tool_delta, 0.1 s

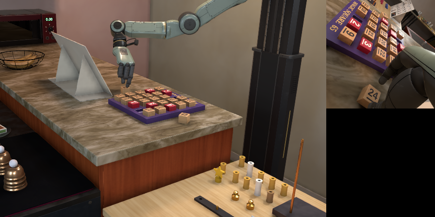R -159 527 1844, -8 100 -4, 39 0 -92, 27, tips 20 24 149, 19 88 150, 8 52 89, -13 48 79. Base. Camera 585, 1 33 94, 100 -4 0

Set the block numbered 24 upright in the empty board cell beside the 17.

R500500505500500500499t500501500i500500500m500500500r500500499 B500500500
